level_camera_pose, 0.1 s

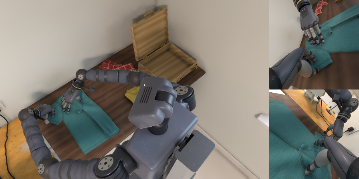R -328 1245 731, -6 100 0, -65 -4 -76, 96, tips 15 -10 123, 21 99 126, 4 104 126, -13 105 122, -28 103 103. L -456 1250 648, 0 100 -1, -35 -1 -94, 22, tips 15 -28 124, 21 -65 125, 4 -66 125, -13 -66 121, -28 -68 109. Base. Camera 1266, 3 82 57, 100 -4 0
R418811433494600500435496424096t500500500i500500500m500500500r500500500l500500500 L386812412500600499465499406022t500500500i500500500m500500500r500500500l500500500 B500500500

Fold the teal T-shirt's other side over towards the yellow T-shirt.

Rt500500501i500504498m500500499 L386813412500600499465499406021t500498500i500502500m500502500r500503500l500503500
